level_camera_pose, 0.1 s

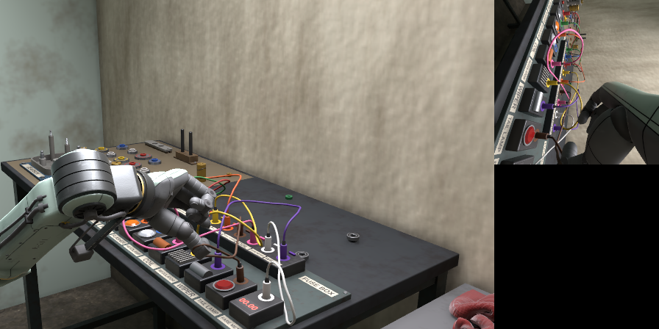R -49 339 787, 77 61 19, -11 -16 98, 24, tips 28 25 128, 23 84 130, 8 52 90, -13 48 80. Base. Camera 476, 1 27 96, 100 -2 0
R488585447577561519489484598024t500500500i500500500m500500500r500500500 B500500500

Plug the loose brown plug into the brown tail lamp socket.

R489581449570571509502486599030t498493500
